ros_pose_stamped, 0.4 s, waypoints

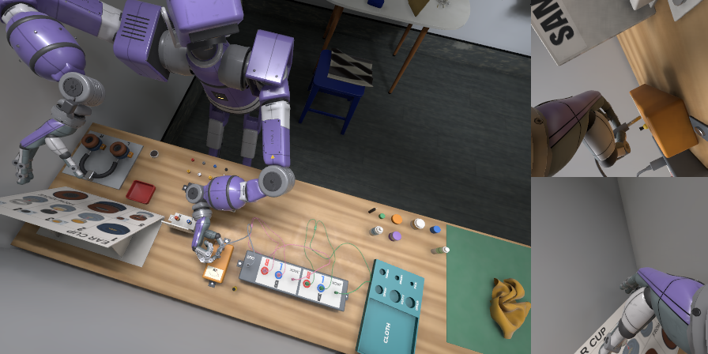R 529 -230 388, 73 27 -63, 44 -89 12, 96, tips 15 -12 123, 21 106 124, 4 106 125, -13 107 122. L 583 177 99, 41 90 -15, -91 41 -4, 2, tips 21 -34 106, 19 -57 108, 6 -45 63, -10 -43 55. Base. Camera 615 303 961, -38 -6 -92, -27 96 5
right_pose: {position: {x: 0.5288, y: -0.2295, z: 0.3878}, orientation: {x: -0.872, y: -0.231, z: -0.429, w: 0.044}}
right_gripper: {position: 0.0960}
right_thumb: {thumb_x: 0.0149, thumb_y: -0.0120, thumb_z: 0.1231}
right_index: {index_x: 0.0211, index_y: 0.1056, index_z: 0.1242}
right_middle: {middle_x: 0.0039, middle_y: 0.1063, middle_z: 0.1253}
right_ring: {ring_x: -0.0125, ring_y: 0.1067, ring_z: 0.1216}
left_pose: {position: {x: 0.5825, y: 0.1773, z: 0.0990}, orientation: {x: -0.424, y: 0.627, z: 0.341, w: 0.558}}
left_gripper: {position: 0.0017}
left_thumb: {thumb_x: 0.0210, thumb_y: -0.0339, thumb_z: 0.1060}
left_index: {index_x: 0.0186, index_y: -0.0566, index_z: 0.1077}
left_middle: {middle_x: 0.0063, middle_y: -0.0447, middle_z: 0.0630}
left_ring: {ring_x: -0.0101, ring_y: -0.0434, ring_z: 0.0552}
base: {forward: 0.0000, left: 0.0000, turn_left: 0.000}

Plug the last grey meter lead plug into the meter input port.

right_pose: {position: {x: 0.5290, y: -0.2295, z: 0.3875}, orientation: {x: -0.872, y: -0.231, z: -0.429, w: 0.044}}
left_pose: {position: {x: 0.5830, y: 0.1777, z: 0.0920}, orientation: {x: -0.424, y: 0.644, z: 0.343, w: 0.537}}
left_gripper: {position: 0.0000}
left_thumb: {thumb_x: 0.0217, thumb_y: -0.0432, thumb_z: 0.1018}
left_index: {index_x: 0.0208, index_y: -0.0459, index_z: 0.1012}
left_middle: {middle_x: 0.0064, middle_y: -0.0445, middle_z: 0.0632}
left_ring: {ring_x: -0.0101, ring_y: -0.0434, ring_z: 0.0551}
